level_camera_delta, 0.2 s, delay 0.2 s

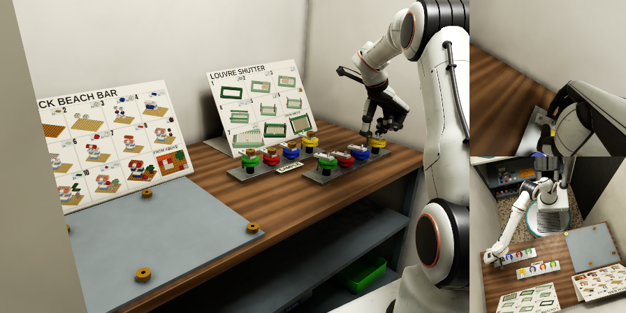R 458 446 1133, -10 99 -2, 84 10 53, 13, tips 24 42 155, 25 91 157, 9 62 105, -14 58 91, -30 54 83. Base. Camera 1330, 0 41 91, 100 1 0

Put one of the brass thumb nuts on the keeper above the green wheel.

R498499498500500500501t500500500i500500500m500500500r500499502l500501502 B500500500
